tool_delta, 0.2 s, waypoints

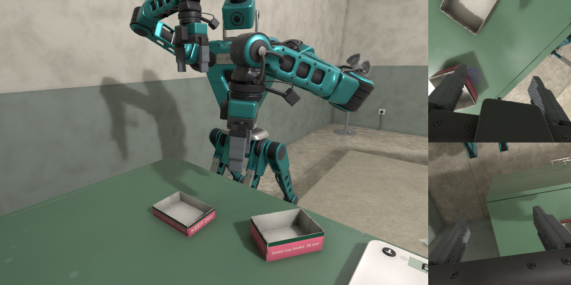R -68 18 782, 0 100 0, 72 0 -69, 94. L 51 191 472, -7 100 2, 26 0 97, 94. Camera 315, -1 32 95, 100 2 0

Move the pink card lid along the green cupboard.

R500500500 L533477518500497516500
